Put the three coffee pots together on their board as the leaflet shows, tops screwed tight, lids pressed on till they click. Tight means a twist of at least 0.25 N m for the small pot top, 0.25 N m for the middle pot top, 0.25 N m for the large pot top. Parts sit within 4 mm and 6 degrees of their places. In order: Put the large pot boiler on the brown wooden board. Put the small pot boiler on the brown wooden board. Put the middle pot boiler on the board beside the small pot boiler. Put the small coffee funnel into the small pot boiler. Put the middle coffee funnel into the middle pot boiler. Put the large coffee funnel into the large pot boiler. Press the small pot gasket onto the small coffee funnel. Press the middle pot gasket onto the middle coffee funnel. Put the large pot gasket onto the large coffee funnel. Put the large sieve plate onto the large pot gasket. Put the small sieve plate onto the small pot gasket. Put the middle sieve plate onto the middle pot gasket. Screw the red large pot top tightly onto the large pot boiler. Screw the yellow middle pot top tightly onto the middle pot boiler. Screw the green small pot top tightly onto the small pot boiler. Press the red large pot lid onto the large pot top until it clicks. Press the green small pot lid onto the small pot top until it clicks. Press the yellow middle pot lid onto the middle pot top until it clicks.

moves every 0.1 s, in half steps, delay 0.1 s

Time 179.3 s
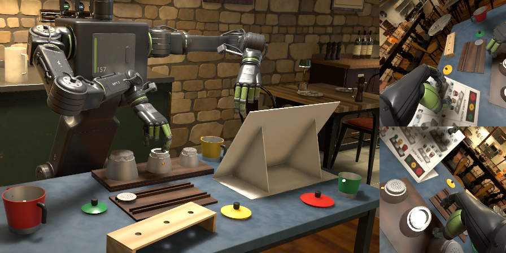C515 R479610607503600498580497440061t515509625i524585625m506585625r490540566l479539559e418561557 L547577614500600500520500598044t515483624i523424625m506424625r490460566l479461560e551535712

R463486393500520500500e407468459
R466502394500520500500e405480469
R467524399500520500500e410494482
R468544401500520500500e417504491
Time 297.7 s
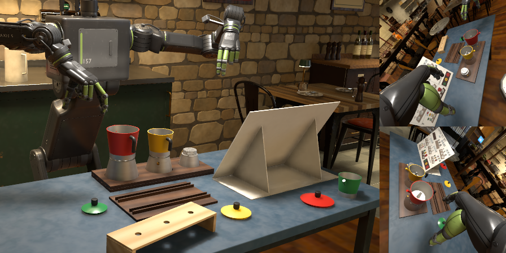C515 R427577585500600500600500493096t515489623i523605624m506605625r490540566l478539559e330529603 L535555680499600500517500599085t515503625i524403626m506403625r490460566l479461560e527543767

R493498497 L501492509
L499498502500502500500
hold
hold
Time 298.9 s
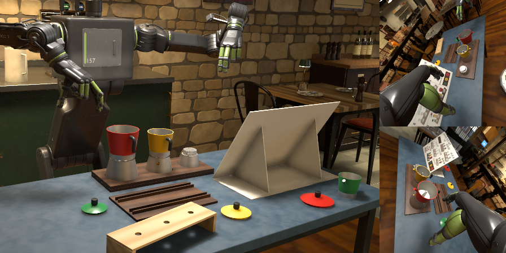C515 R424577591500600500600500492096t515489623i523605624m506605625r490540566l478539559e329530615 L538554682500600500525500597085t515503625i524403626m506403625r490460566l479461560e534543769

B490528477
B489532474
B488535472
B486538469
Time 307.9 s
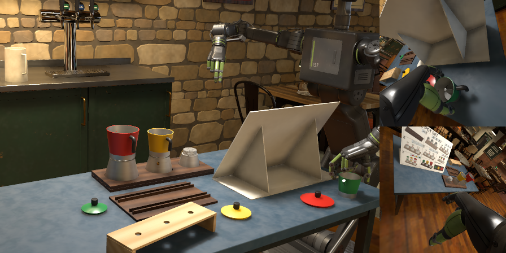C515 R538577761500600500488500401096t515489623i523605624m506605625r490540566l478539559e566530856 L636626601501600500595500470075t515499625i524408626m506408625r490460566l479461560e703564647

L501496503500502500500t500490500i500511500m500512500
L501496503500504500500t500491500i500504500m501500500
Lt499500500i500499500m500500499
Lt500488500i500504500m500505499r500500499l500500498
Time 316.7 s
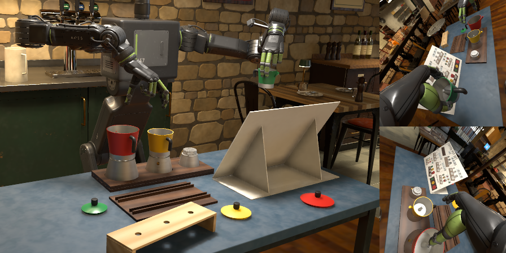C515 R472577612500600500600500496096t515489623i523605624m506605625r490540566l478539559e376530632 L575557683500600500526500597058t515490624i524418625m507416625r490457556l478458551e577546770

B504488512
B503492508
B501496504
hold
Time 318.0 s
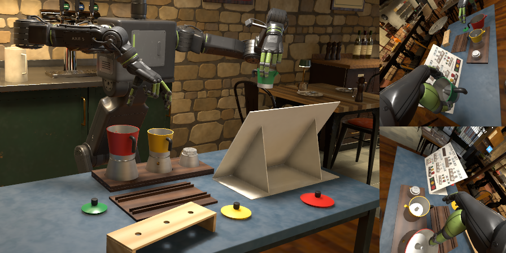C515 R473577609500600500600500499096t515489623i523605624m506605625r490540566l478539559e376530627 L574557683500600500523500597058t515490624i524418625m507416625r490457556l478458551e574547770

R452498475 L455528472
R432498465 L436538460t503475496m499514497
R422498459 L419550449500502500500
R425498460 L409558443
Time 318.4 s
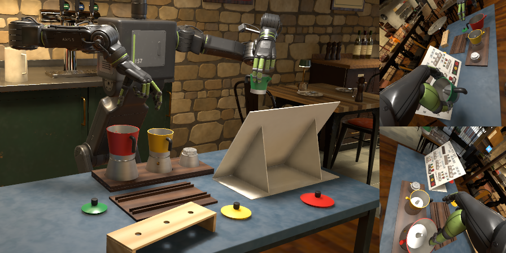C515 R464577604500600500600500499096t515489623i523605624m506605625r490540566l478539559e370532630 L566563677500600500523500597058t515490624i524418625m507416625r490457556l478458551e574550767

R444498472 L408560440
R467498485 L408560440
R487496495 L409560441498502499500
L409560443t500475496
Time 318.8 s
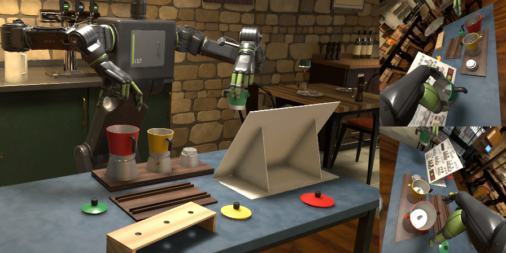C515 R452577597500600500600500499096t515489623i523605624m506605625r490540566l478539559e364534634 L545576664500600500524500597058t517490624i524418625m506416625r490457556l478458551e571557754

L409558443
L409560443500502500500e464528428
L411560443
L418558446
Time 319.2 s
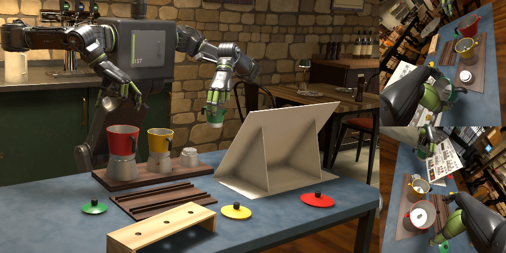C515 R452577597500600500600500499096t515489623i523605624m506605625r490540566l478539559e364534634 L525590650500600500526500597058t517490624i524418625m506416625r490457556l478458551e565564739

L433552458t499476496i499510499
L452542470498500499500
L475528486
L493514497
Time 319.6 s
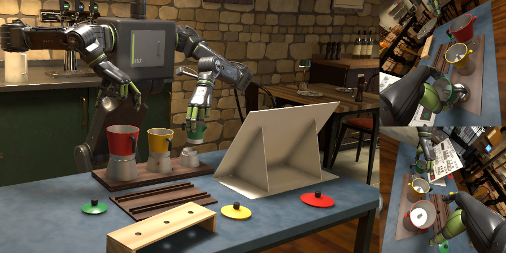C515 R451577597500600500600500499096t515489623i523605624m506605625r490540566l478539559e364534634 L510602640500600500526500596058t516490624i524418625m506416625r490457556l478458551e556570728

L499504502
hold
hold
Lt500477497m501513498
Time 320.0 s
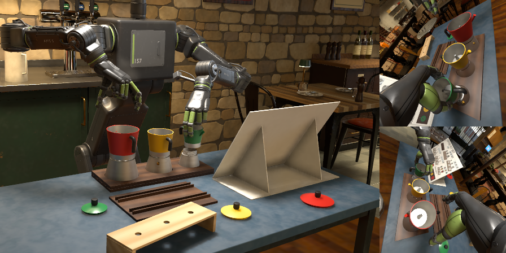C515 R452577597500600500600500499096t515489623i523605624m506605625r490540566l478539559e364534634 L509604639500600500526500597058t515490624i524418625m506416625r490457556l478458551e555572727

hold
hold
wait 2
R502498505 L503498503
hold
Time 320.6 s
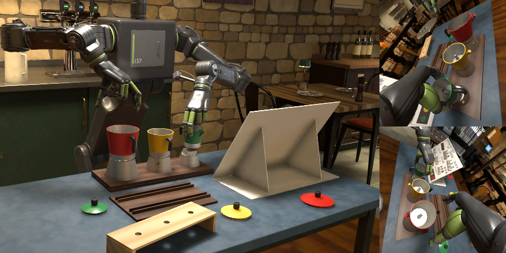C515 R452577597500600500600500499096t515489623i523605624m506605625r490540566l478539559e364534634 L509604639500600500526500596058t515490624i524418625m507416625r490457556l478458551e555572727

Lt502476497
R501496503
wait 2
L499494504
L499488504
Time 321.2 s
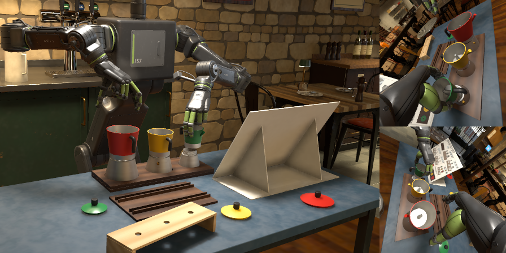C515 R452577597500600500600500499096t515489623i523605624m506605625r490540566l478539559e364534634 L509604639500600500526500597058t515490624i524418625m507416625r490457556l478458551e555572727

L499480502
L501478503
L501480503
L500486504
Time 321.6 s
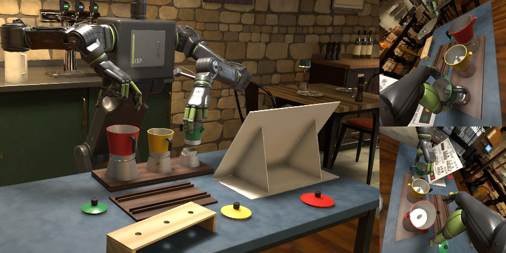C515 R452577597500600500600500499096t515489623i523605624m506605625r490540566l478539559e364534634 L509601639500600500526500597058t515490624i524418625m507416625r490457556l478458551e555570727

L499492504
hold
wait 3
L499504504
L497514503498500499500
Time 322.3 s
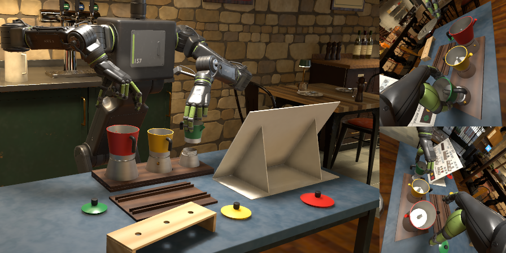C515 R452577597500600500600500499096t515489623i523605624m506605625r490540566l478539559e364534634 L509600639500600500526500597058t515490624i524418625m507416625r490457556l478458551e555570726

L494526504
L493532506496500499500t503476497
L496530505
L499522504
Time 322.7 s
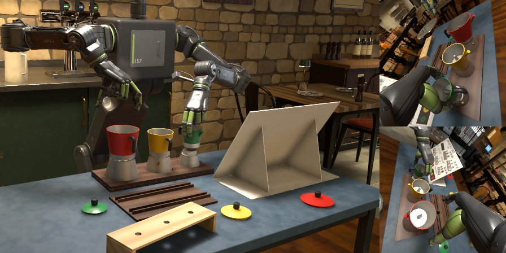C515 R452577597500600500600500499096t515489623i523605624m506605625r490540566l478539559e364534634 L507606640501600498526502596058t516490624i524418625m507416625r490457556l478458551e554574728

L499514502
L499512504
R501498503 L499514504
L499516504502502501500
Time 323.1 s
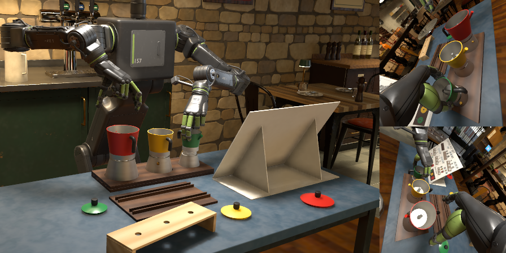C515 R452577597500600500600500499096t515489623i523605624m506605625r490540566l478539559e364534634 L507608640501600497526503596058t517491624i524419625m507417625r490457556l478458551e554574728

L500514504502514501500
L500514504502530501500t500475497
L499512504502554501500
L500506504502576501500
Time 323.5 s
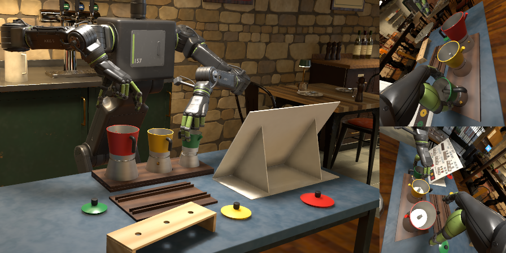C515 R452577597500600500600500499096t515489623i523605624m506605625r490540566l478539559e364534634 L507610640500600497541502591057t517490624i524418625m507417625r490457556l478458551e555573728

L502504505500588500500
L502504505499592502500t500474496m500513497
L501504503499594502500
L499502502499594502500
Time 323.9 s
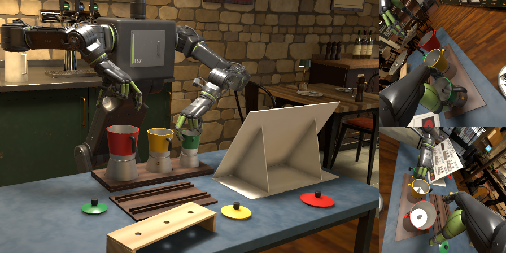C515 R452577597500600500600500499096t515489623i523605624m506605625r490540566l478539559e364534634 L507610640500600498583501555057t517490624i524419625m507417625r490457556l478458551e553569723

L499502502501592503500
L497502501501588503500
L496502500499568502500t498474496e442464439
L495502502499546502500e460466459
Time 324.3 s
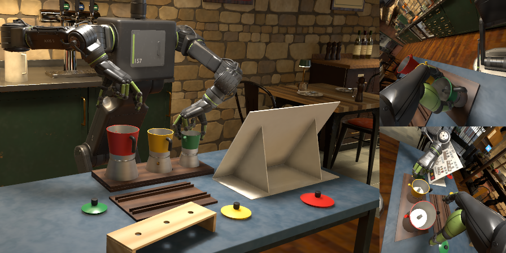C515 R452577597500600500600500499096t515489623i523605624m506605625r490540566l478539559e364534634 L508610640499600499600501491057t518490624i524419625m507417625r490457556l478458551e541563708

L497502503501524503500
hold
hold
Lt497475497
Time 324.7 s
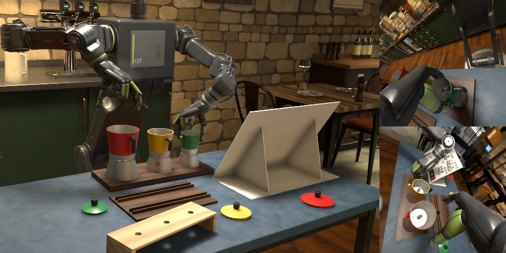C515 R452577597500600500600500499096t515489623i523605624m506605625r490540566l478539559e364534634 L508610640498600500596501471057t518490624i524419625m507417625r490457556l478458551e536559703

hold
hold
L497500503499502502500t498486499i499505500m500507499
L497496503t500498500i500501500m500501500e498490495
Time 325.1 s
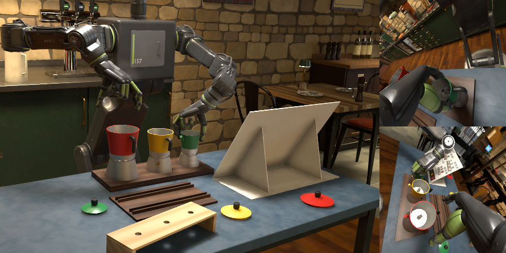C515 R452577597500600500600500499096t515489623i523605624m506605625r490540566l478539559e364534634 L508610640499600500596501470057t517491624i524419625m507417625r490457556l478458551e536559703

L497492503t501502500i500498500m500498500e500486496
L497490503t501503500i500496500m500496500e501488498
Lt500507500i500489500m500491500r500501502l500501501
Lt498513500i500485500m500487500r500502504l500501502
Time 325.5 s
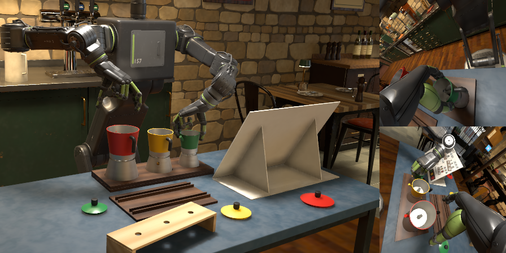C515 R452577597500600500600500499096t515489623i523605624m506605625r490540566l478539559e364534634 L507609639498600499595502470067t518495624i524414625m507413625r490457556l478458551e537556703

Lt497512499i500489500m500490500r501503505l501502505
Lt498505500r500501506l501501503
R502498505 L500496504t499499500l501502505
R511502511 L500492504r500500502l500501504
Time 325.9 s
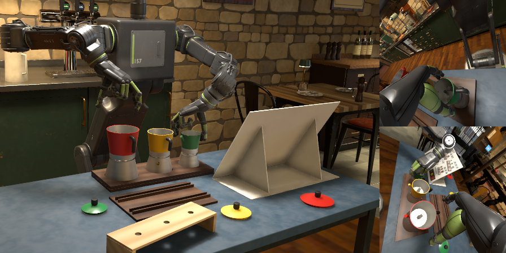C515 R452577597500600500600500499096t515489623i523605624m506605625r490540566l478539559e364534634 L507609640498600499595502470088t516506624i524403625m507403625r490460562l478460555e538556703

R522506520500502500500t500508501i500493501m500495500 L500484504500498500500m499500500r500500502
R544514536500506500500 L507472509500494500500r500500502e515484506
R566520552498508499500i500493501m500495500 L518462515500488500500r500500502l501500501e532480517
R582526564498508499500t500501500i500499500m500499500e543492474 L537458532500472500500r500500502
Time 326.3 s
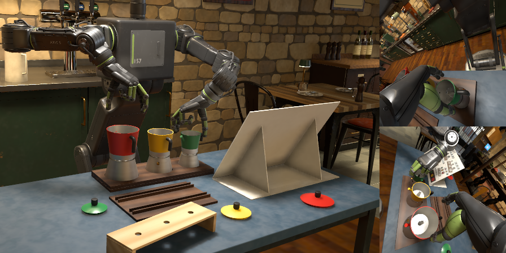C515 R461580604500600500600500496088t515497624i523598626m506601625r490540566l478539559e368533631 L509604641498600500597502474085t516504624i524403625m506403625r490459565l478461559e542554705

R592532573500508500500t500505501i500498500m500497500r500500499e556488468 L556456548500456500500
R597532577500510500500t499500500m500497500r499500500e572488464 L578456565500440500500
R595532576500512500500t500505500r500500499e580490465 L592460577501430498500
R593532575498510499500t500498500r500500501 L597460581500424500500
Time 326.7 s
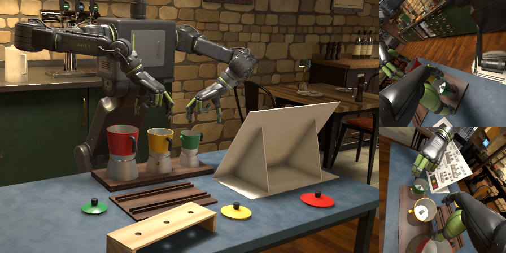C515 R479587617499600500599501490084t515499625i523596626m506598625r490540566l478539559e378531626 L522596651499600499600501510085t515504624i524403625m506403625r490460566l479461559e558553720

R594532573499510497500t500498500 L595460580500422500500
R590532572501510498500 L595460580502424501500
R583534567501510498500 L596460578502424501500e530470636
R569532553501508498500 L596460578503424499500
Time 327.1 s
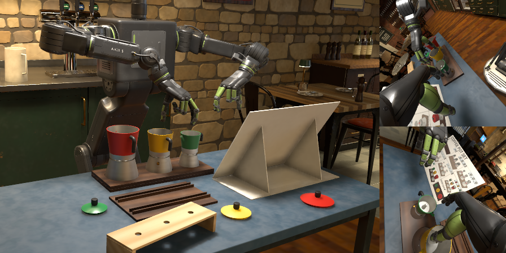C515 R499595633499600500598501483085t515497625i523596626m506597625r490540567l478539559e400531619 L544587668499600499578501563085t515504624i524403625m506403625r490460566l479461559e573550752

R549528539500506500500 L594462578503424499500
R525520523498504499500 L584464570502430501500
R507512509 L571468560502442501500
L548478542500460500500
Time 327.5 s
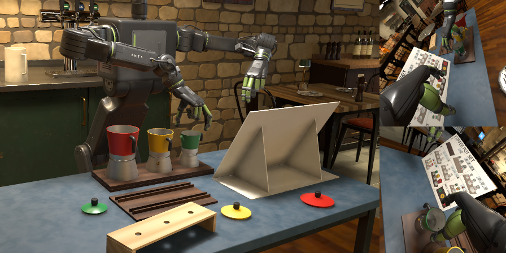C515 R509601640500600499598500479085t515497625i523596626m506597625r490540567l478539559e415535618 L566579686500600500529501596085t515504624i524403625m506403625r490460566l479461559e573542783

L527486524501476498500
L512492509503488499500
L503496503
hold
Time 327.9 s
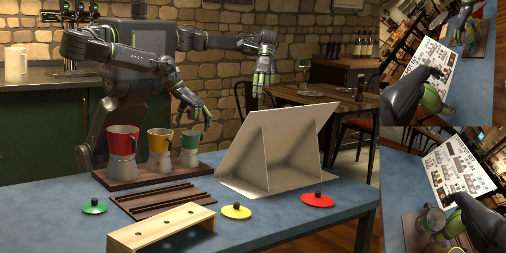C515 R509601640500600500598500479085t515497625i523596626m506597625r490540567l478539559e415536618 L570577689500600500518500598085t515504624i524403625m506403625r490460566l479461559e573542787

R497498501 L497498501
hold
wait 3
R496498499 L494498498
R494498498 L493498497
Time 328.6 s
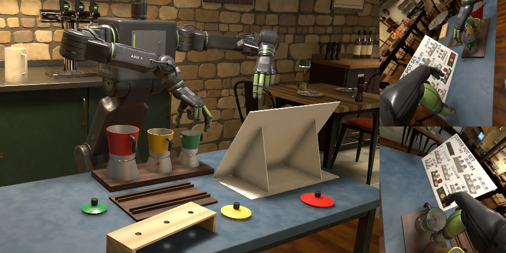C515 R509601640500600499598500479085t515497625i523596626m506597625r490540567l478539559e415536618 L570577689500600500518500598085t515504624i524403625m506403625r490460566l479461559e573542787

hold
hold
hold
R497502501
R496506500
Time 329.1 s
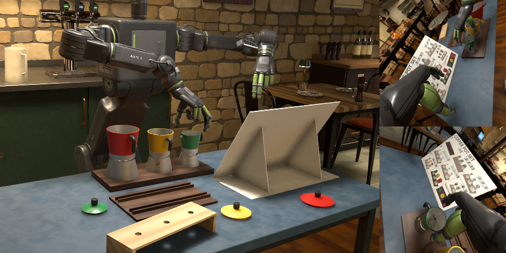C515 R509601640500600500598500479085t515497625i523596626m506597625r490540567l478539559e415536618 L570577688500600500518500598085t515504624i524403625m506403625r490460566l479461559e573542786

R494514500503500499500
R494520500
R494524500
R496524500e508506501
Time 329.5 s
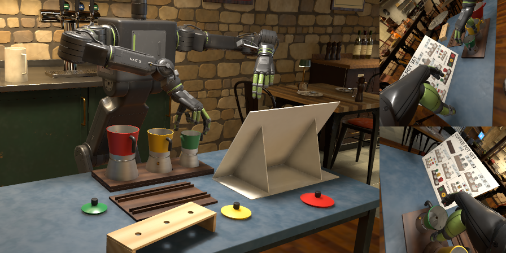C515 R508605640500600501598500479085t515497625i523596626m506597625r490540567l478539559e414539618 L570577688500600500518500598085t515504624i524403625m506403625r490460566l479461559e573542786

R497520501e508504501
R500510500t500505500i500495500m500494500e508506501
R497504501500502500500t500511500i500489500m500488500e502506501 Le501494496
Ri501489500m500488500
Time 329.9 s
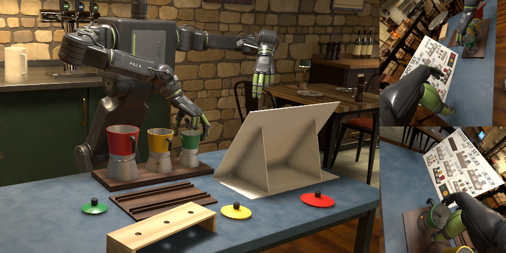C515 R508608639500600501598500479083t515498625i523595626m506596625r490540567l478539559e415539618 L570577688500600500518500598085t515504624i524403625m506403625r490460566l479461559e573542786

R497496501500504500500t500510500i501489500m500488500
R498500499500506500500t500509500i500501500m500495500
R497502501500516500500t500503500i499499500m500498500r500500499
R497504501500534500500t501515499i499493500m500493499r500500497l501500498
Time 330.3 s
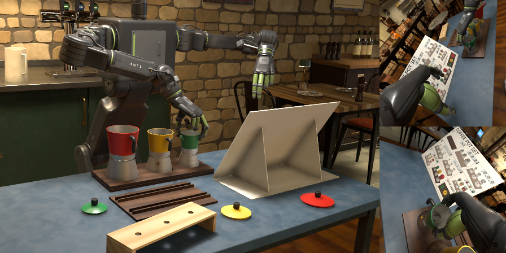C515 R508609639500600501597500476062t514507625i524585626m506584625r490540567l478539559e415540618 L570577688500600500518500598085t515504624i524403625m506403625r490460566l479461559e573541786

R497504501500562500500t503525497i499484499m500486497
R497502501500588500500t503530495i499483498m500484496r500500497l501500497e557526507
R497502501500604500500t503531494i499481498m500482496r500500497
R499500502498608499500t503532494r500500497l501500498
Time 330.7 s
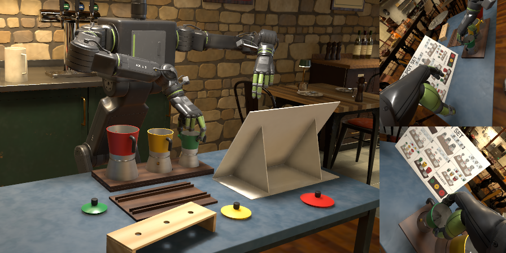C515 R508609639500600501578501437059t514510625i524584626m506584625r490540564l479539557e422544619 L570577689500600500518500598085t515504624i524403625m506403625r490460566l479461559e573541786

R497500501498606499500r500500497l500500498e593528530
R497500501500598500500i498483498r500500497l500500498e585512531
R497500501499574502500e567496526
R497500501499548502500t505533494m499484497r500501497l500501498e545486518
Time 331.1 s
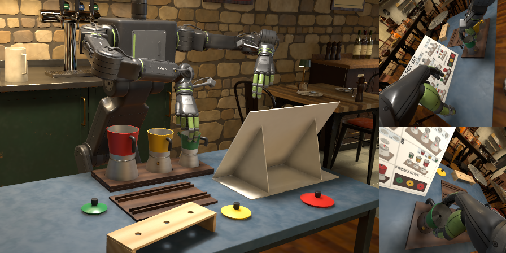C515 R508609639501600501511500401059t514509625i525583625m506583625r490540560l479539554e440550625 L570577689500600500518500598085t515504624i524403625m506403625r490460566l479461559e573541786

R497500501500524500500
R497498501500508500500t505532494i498484498l500501498
Rt504531494m500485497r499501498
hold
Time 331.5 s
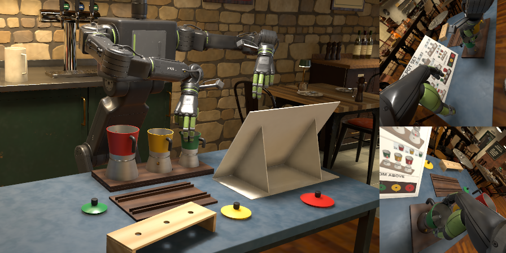C515 R508609640501600500488500401059t515510625i524584625m506583625r490541558l479540552e446548627 L570577689500600500518500598085t515504624i524403625m506403625r490460566l479461559e573541786

Rl500501499
Rt503530495r500502499
Rt502522497i499488499m500489498r500501500
R498498499t501508500i500496500m500496500e506492502
R498494499500498500500t500499500i500501500m500501500r500499500l500499501e504482500
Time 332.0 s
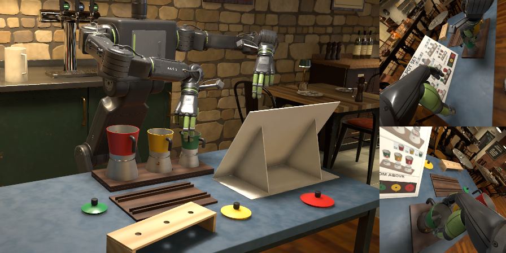C515 R508609640500600500488500401060t515509624i524584625m506583625r490542556l478542551e446547627 L570577688500600500518500598085t515504624i524403625m506403625r490460566l479461559e573540786

R497484501500494500500t500497500i500503500m500503500r500499500e503476499
R497474501498488499500t500496500i500505500m500505500e494466493
R498466499498464499500t500487500i500515500m500515500r500499504l500500502
R496468500500436500500t500487499m500516499l501499505
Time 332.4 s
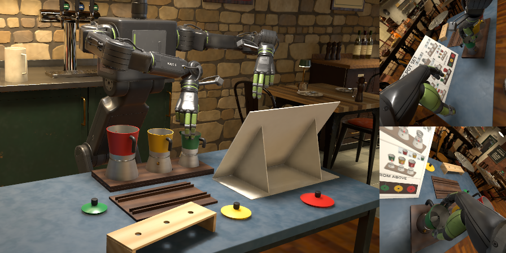C515 R508605640500600500502500400073t515502625i524591626m506590625r490541557l478541552e444541625 L570578689500600500518500598085t515504624i524403625m506403625r490460566l479461559e573541786

R496474499502414501500t500492499i500507499m501510499r500499507
R496488499500400500500t500500499i500499500m500501500l501499502
R496496499500394500500t500503501i500497500m500497501r500500504l500500502
R497498501500394500500t500502501r500500502 L498498499
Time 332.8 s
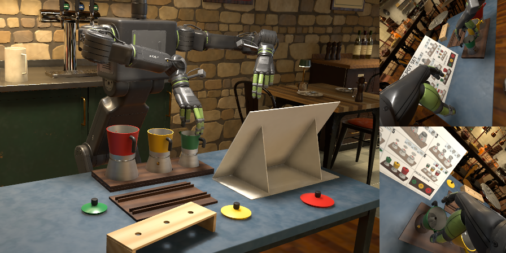C515 R508602639500600500567500426087t515496624i524598626m506598625r490540564l478539556e426536620 L570577688500600500518500598085t515504624i524403625m506403625r490460566l479461559e573541786

R497498501500400500500r500500502e428486491
R497500501500408500500l500500502
R498498499503420499500
R498498499503430499500l501500501
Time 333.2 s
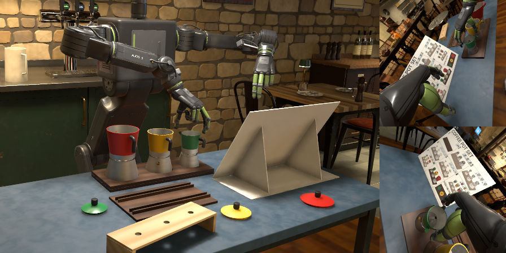C515 R508602640499600500599501487085t515496625i524596626m506597626r490540566l478539559e415533618 L570577688500600500518500598085t515504624i524403625m506403625r490460566l479461559e573541786

R498498499501438498500l501500501
R500498500500440500500
R500498500500438500500
R500498500500436500500e511554500 Le501500498
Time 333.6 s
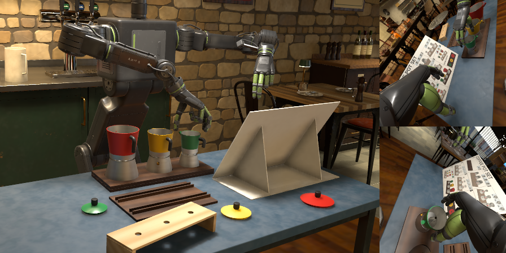C515 R508602639499600500596501527085t515496625i524596626m506597626r490540566l479539559e414532618 L570577688500600500518500598085t515504624i524403625m506403625r490460566l479461559e573541786

R497498501501436498500e514576501
R497504501500424500500e536580508
R497508501500406500500
R497518501500402500500
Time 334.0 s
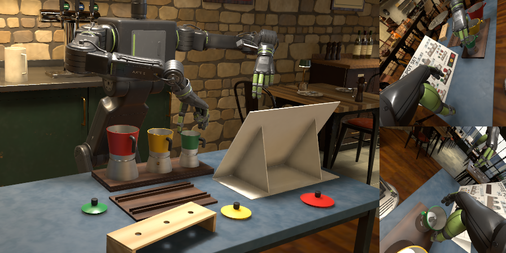C515 R508603639500600500568500573085t515496625i524596626m506597626r490540566l479539560e418545619 L570577688500600500518500598085t515504624i524403625m506403625r490460566l479461559e573540786

R499526502500408500500
R499528502500430500500
R499520502500460500500i500499500m500499500
R496510500498484499500t500511500i500489500m500488500
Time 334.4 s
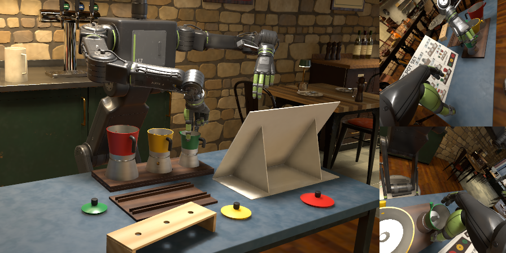C515 R509608640500600501514499599085t515496625i524596626m506597626r490540566l479539560e436552623 L570577688500600500518500598085t515504624i524403625m506403625r490460566l479461559e573540786

Ri500489500
R496500499497502501500i500489500m500489500
R498498499499504502500t500509500
R498500499500512500500t500508500i500501500m500495500
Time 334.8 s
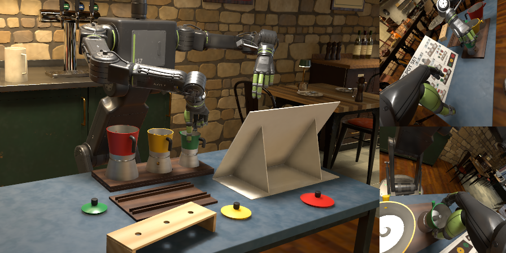C515 R509609640500600500513500599063t515507625i524585626m506585626r490540566l479539560e436552624 L570577688500600500518500598085t515504624i524403625m506403625r490460566l479461559e573540786

R498504499500526500500t500504500i499498500m500497499
R497504501500552500500t501515499i499490499m500491498r500500498l500500498e456500487
R496502500498580499500t502526497i499483499m500485497r500500497
R496500500499592497500t503530495i499484498m500485497l501500497
